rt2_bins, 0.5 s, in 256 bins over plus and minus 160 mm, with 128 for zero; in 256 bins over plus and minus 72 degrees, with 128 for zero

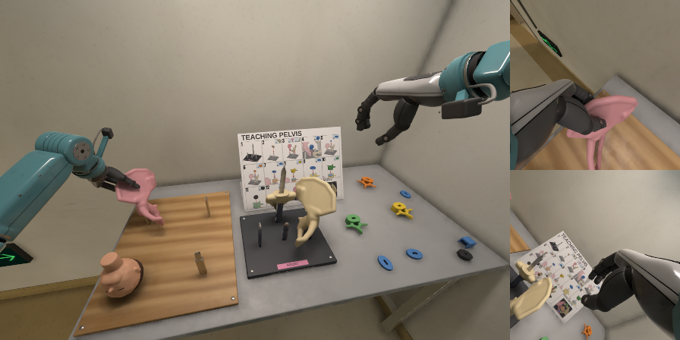R 501 -320 381, 33 -6 -94, 93 19 31, 32, tips 15 23 124, 24 70 125, 7 70 125. L 708 298 149, 27 -57 -78, -33 -81 49, 8, tips 15 -35 125, 24 -57 126, 7 -58 125. Base. Head -10 35. Camera 190 -15 533, 81 -14 -57, -17 -98 0

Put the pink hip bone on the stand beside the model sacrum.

0 128 128 128 128 128 128 169 128 128 128 128 128 128 128 128 128 128 128 146 128 128 128 255 129 118 123 128 133 126 127 133 126 128 128 128 128 128
